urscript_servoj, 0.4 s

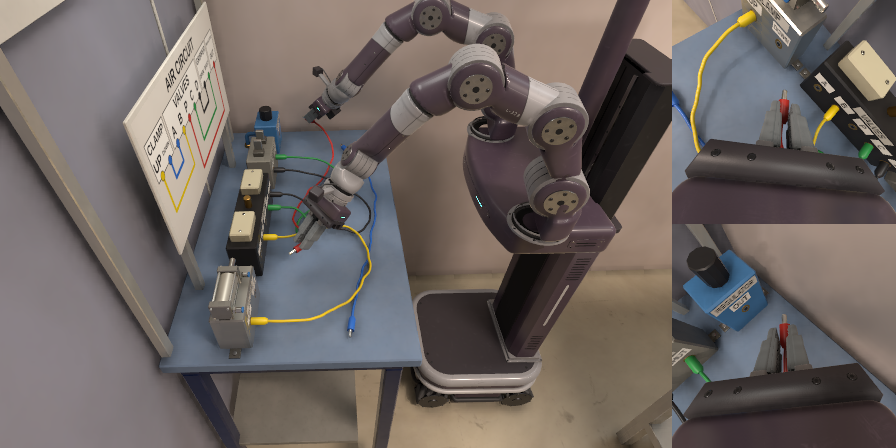R joints 10 21 37 83 86 -21 112, 580 -362 107, 53 -46 -71, -60 -80 7, 14. L joints -10 19 35 87 99 -24 123, 580 189 106, 57 31 -76, 60 -79 13, 14. Torso joints 681. Base. Camera 498 835 787, 1 -72 -70, -100 1 -2
servoj([0.1740, 0.3616, 0.6519, 1.4521, 1.4940, -0.3696, 1.9587]) # right
rq_move(218) # right
servoj([-0.1759, 0.3354, 0.6173, 1.5241, 1.7238, -0.4272, 2.1471]) # left
rq_move(218) # left
set_torso([0.681])
set_base([0.000, 0.000, 0.0000])

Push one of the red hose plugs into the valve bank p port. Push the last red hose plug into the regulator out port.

servoj([0.2198, 0.2992, 0.7235, 1.4493, 1.2838, -0.2459, 1.8534]) # right
rq_move(255) # right
servoj([-0.2183, 0.2656, 0.6866, 1.5301, 1.5773, -0.2995, 2.1197]) # left
rq_move(255) # left
set_base([0.000, 0.000, -0.0001])
